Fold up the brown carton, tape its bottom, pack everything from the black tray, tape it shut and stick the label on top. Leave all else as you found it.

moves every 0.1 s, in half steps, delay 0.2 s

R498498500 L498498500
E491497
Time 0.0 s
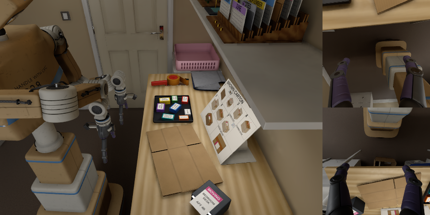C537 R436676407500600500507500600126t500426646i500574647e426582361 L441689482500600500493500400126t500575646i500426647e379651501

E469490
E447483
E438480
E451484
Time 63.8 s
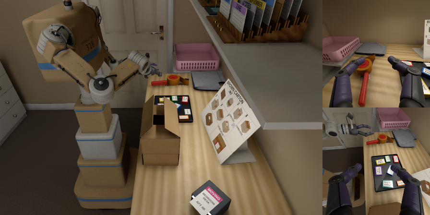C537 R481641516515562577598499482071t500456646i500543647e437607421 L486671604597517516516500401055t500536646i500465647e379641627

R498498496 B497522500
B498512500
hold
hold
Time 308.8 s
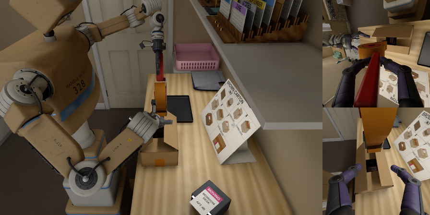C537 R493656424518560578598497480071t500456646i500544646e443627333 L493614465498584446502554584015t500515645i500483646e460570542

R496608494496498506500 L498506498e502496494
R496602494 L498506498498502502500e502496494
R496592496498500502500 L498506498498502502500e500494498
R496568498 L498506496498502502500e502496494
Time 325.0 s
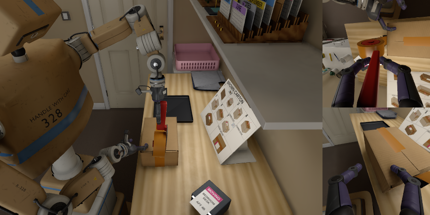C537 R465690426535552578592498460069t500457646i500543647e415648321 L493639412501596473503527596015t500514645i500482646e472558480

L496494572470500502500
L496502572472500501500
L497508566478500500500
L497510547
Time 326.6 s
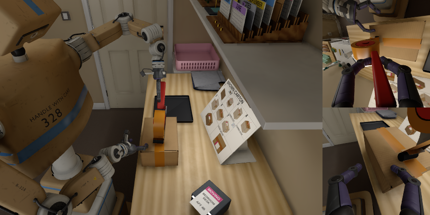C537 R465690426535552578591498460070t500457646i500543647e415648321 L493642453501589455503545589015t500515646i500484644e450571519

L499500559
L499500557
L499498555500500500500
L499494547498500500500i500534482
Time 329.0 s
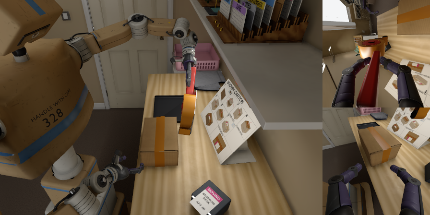C537 R465677381538551577589501455069t500457646i500543646e405637281 L530622447499557418498582557015t500514645i500482646e469572497

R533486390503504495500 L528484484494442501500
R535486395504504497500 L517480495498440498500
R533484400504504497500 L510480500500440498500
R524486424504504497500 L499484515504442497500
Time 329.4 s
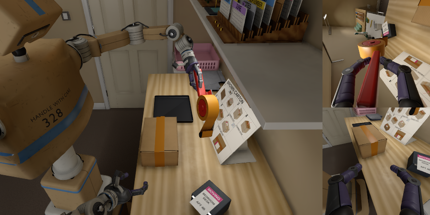C537 R471674357541549577588500453069t500457646i500543646e399628269 L539622444531555423474583549015t500514645i500482646e461584511

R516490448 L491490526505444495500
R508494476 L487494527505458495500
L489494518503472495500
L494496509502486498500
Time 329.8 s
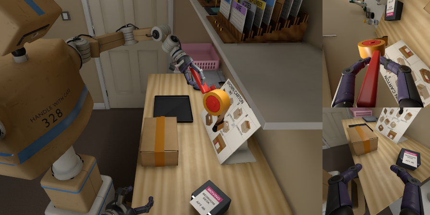C537 R475672346543547577588500452069t500457646i500543646e398624265 L539621448558558442458582540015t500514645i500482646e452586519

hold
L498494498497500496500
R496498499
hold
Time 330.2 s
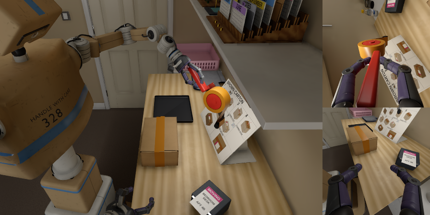C537 R476672346543547577588500452069t500457646i500543646e398624265 L539621450562557447457582538015t500514645i500482646e451586519

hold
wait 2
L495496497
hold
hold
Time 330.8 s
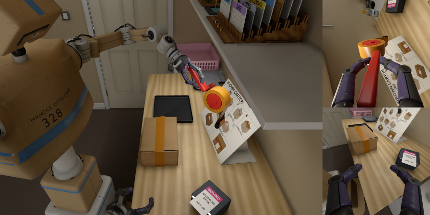C537 R475673346543547577588500452069t500457646i500543646e398624265 L538621449562557446457582538015t500514645i500482646e451587520

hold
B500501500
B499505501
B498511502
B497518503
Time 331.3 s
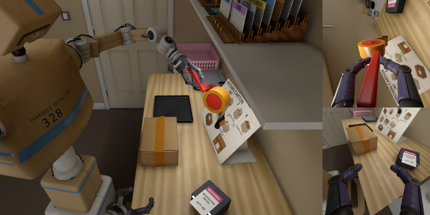C537 R475673346543547577588500452069t500457646i500543646e398624266 L538621449562557446457582538015t500514645i500482646e451587520

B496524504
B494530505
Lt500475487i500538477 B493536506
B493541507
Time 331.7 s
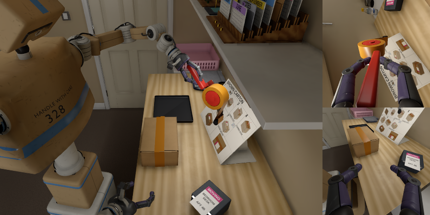C537 R476673355542547578588500453069t500457646i500543646e399624276 L538621459562558447456582537015t500514645i500482646e449587531

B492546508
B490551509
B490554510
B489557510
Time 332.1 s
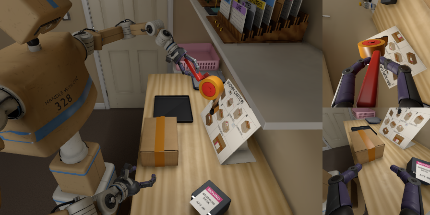C537 R477673375540547579589500455069t500457646i500543646e402624296 L537621480564558449456582537015t500514645i500482646e446587552

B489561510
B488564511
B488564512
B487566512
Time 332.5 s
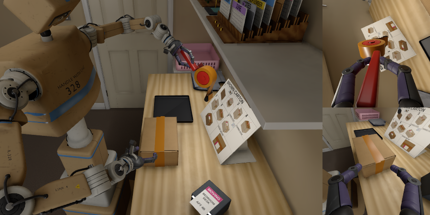C537 R478673403538547580590500457069t500457646i500543646e405624322 L534621510565557450455582535015t500514645i500482646e442587579

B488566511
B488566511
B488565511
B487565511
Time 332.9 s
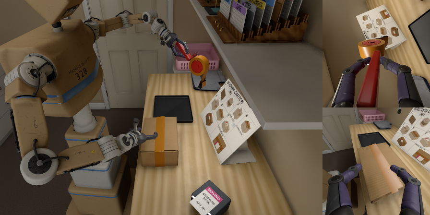C537 R477672435535547581592500460069t500457646i500543646e408624351 L530621544567557452453582533015t500514645i500482646e435587609

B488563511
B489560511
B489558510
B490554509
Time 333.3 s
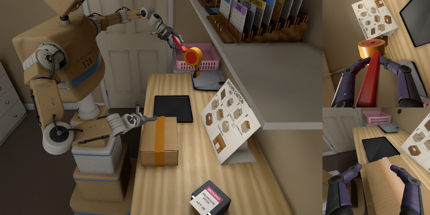C537 R476672468532547582593500464069t500457646i500543646e409624378 L524621579568557455452582532015t500514645i500482646e428587637

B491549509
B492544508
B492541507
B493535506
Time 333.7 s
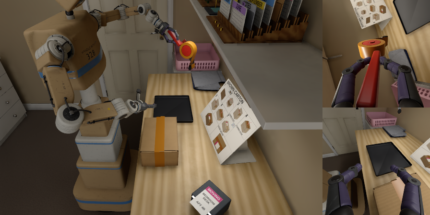C537 R474673490530547583594500466069t500457646i500543646e410624400 L520621602569557457451582531015t500514645i500483646e423587660

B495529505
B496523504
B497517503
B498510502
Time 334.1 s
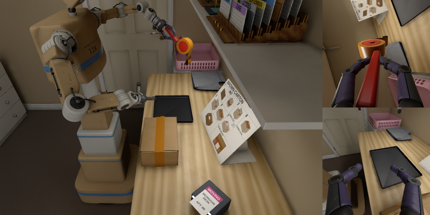C537 R473672505529547583595500467069t500457646i500543646e410624414 L517621618570557458451582530015t500514645i500483646e419587673

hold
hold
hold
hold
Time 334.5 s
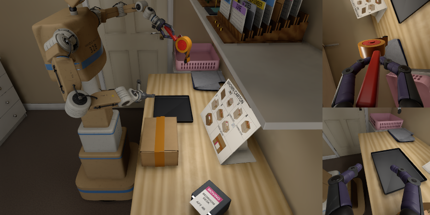C537 R472673509528547583595500468069t500457646i500543646e410624417 L516621622570557458451582530015t500514645i500483646e418587676

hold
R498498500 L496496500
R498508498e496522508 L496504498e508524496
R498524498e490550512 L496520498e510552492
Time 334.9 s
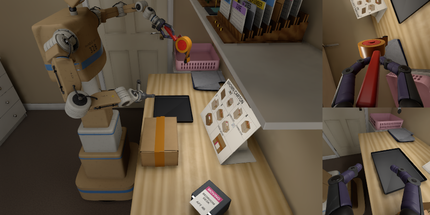C537 R472673509528547583595500468069t500457646i500543646e410624417 L516621622570557458451582530015t500514645i500482646e417587676

R498540498e488570516 L496538498t500476488i500539476e512572492
R498546498e490572516 L498544498e510576492
R498546498e490568516 L498544498e510574490
R496544500e492566516 L496540498e512572490
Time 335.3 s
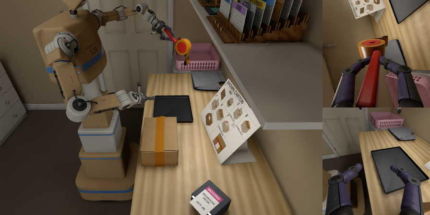C537 R472679509528547584595500468069t500457646i500543646e407636419 L516627622570558458451582530015t500515645i500483646e419599675

R498528500e496556514 L498524500e514560490
Re498536512 Le514540490
Le508514494
R498496498 L496492498
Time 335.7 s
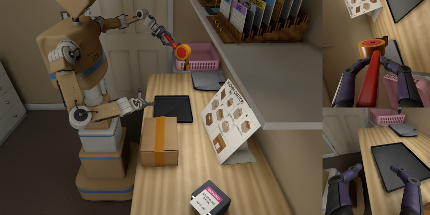C537 R472687509528547584595500468069t500457646i500543646e405647422 L516636622570558458451582530015t500515646i500483646e420611673

hold
hold
L498512498
L496532500500498496500
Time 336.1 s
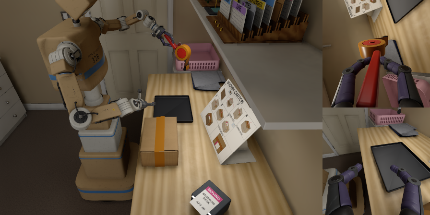C537 R472687509528547583595500468069t500457646i500543646e405647422 L516635622570557458451582530015t500515646i500483646e420612673

L494564502502496496500
L494588504502494496500
L494608506502494496500
L494610506500492496500
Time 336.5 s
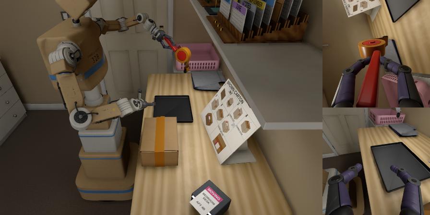C537 R472687509528547583595500468069t500457646i500543646e405647422 L516646622572557460451582530015t500515646i500483646e417617674

L488598502496486494500
L482580496492480492500
L474560492486470490500
L470544493480460488500
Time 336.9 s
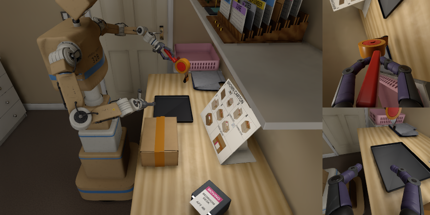C537 R472687509528547583595500468069t500457646i500543646e405647422 L514670624576555466450583524015t500515646i500483646e411626673

L472528492474458488500
L474524490470458491500
L476522490468458493500
L478522492466460493500
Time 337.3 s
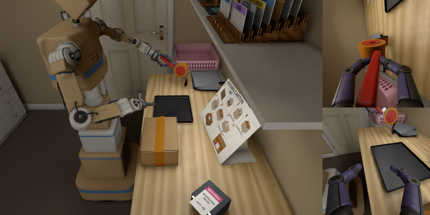C537 R472687509528547583595500468069t500457646i500543646e405647422 L510677623586547480451587499015t500515646i500483646e403636671

L478520492464462491500e479556460
L480520492464464489500e481558454
L480522490464466489500
L480526490464466489500
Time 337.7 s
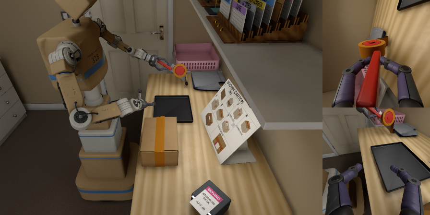C537 R472687509528547583595500468069t500457646i500543646e405647422 L506682622591541494460584464015t500515646i500483646e398647664

L480526490462468487500
L482528488462472485500
L482530488462474485500
L484532490460476485500
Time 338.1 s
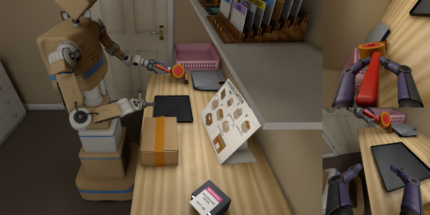C537 R472687509528547583595500468069t500457646i500543646e405647422 L502689621594535506478572434015t500515646i500483646e393659652

L484538490456478483500
L484540492456482483500
L486540494458486483500
L488542494458488483500
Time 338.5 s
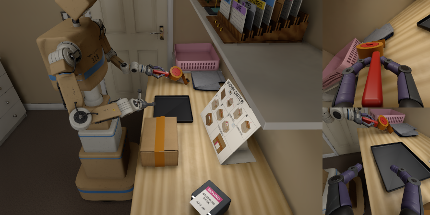C537 R472687509528547583595500468069t500457646i500543646e405647422 L499696619596527512497549413015t500515646i500484646e388665641

L490540496460492483500
L492538498466496483500
L494534500468498485500
L494530500472498486500t500473487i500536478e510506478
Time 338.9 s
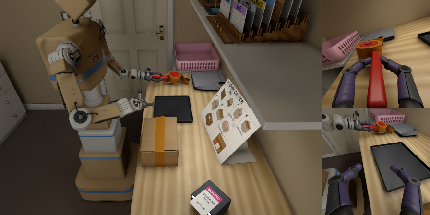C537 R472687509528547583595500468069t500457646i500543646e405647422 L497705618597519513509521403015t500516646i500484645e386668633

L494522500480500490500e510504484
L496514500488500494500
hold
hold
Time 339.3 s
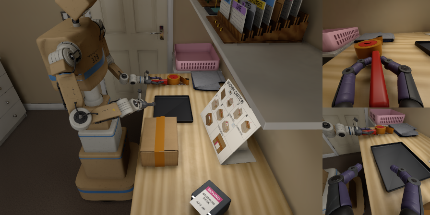C537 R472687509528547584595500468069t500457646i500543646e405647422 L496711618599512511511502401015t500516646i500484645e387670628

L498498502500500502500
hold
hold
hold
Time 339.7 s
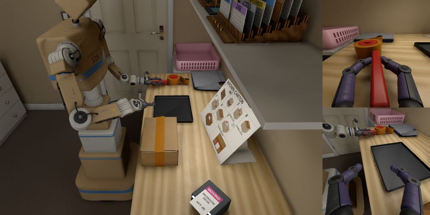C537 R472687509528547584595500468069t500457646i500543646e405647422 L496712618599512511511500401015t500516646i500484645e387670628

hold
L500498502
L502498504t500472485i500535479
hold
L500496504
hold
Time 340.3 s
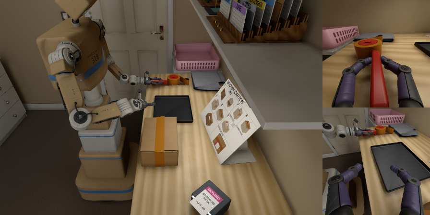C537 R472687509528547584595500468069t500457646i500543646e406647422 L496712618599512511511500401015t500516646i500484645e387670629

L498498502
Lt500483492i500523489
Lt500497499i500504499
Lt500502500i500499500
Lt500503500i500497500
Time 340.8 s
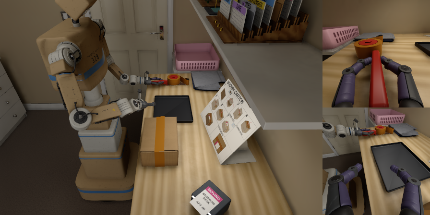C537 R472687509528547584595500468069t500457646i500543646e406647422 L496712618599512511511500401017t500517646i500484645e387670629

Lt500509499i500492500
Lt500515499i500484501
Lt500511500i500489501
Lt500505500i500494501
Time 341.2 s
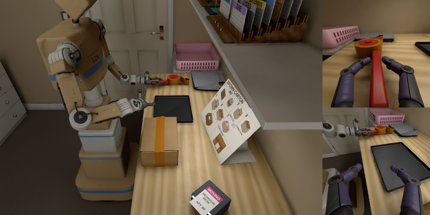C537 R472687509528547584595500468069t500457646i500543646e406647422 L496712619599512511511500401035t500527646i500475646e387669629

hold
Lt500499500
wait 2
R506492500494500492500t500510500i500490500 L486490498500496496500t500495500i500505500
R516488500488498482500t500512500i500488500 L476478498500492494500
R530480499479494466500t500512500i500488500 L466454497500492498500t500495500i500505500
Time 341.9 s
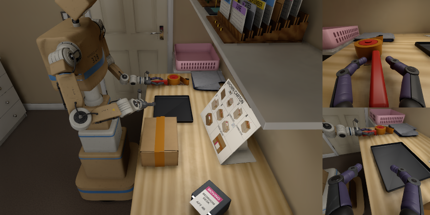C537 R472687509529547583595499468068t500457646i500542646e406647422 L496712619599512511511500401045t500531646i500469647e386670628

R542474499471492454500t500511500i500488500 L464434495500496502500t500499500i500501500
R554468497465492447500t500511500i500488500 L476428492500512510500t500494499i500509498
R562466497463492443500t500503500i500494499 L492434490500530514500t500498500i500503500
R568466499463492441500t500512496i500482494 L506448486500548516500t500494498i500508498e514440626
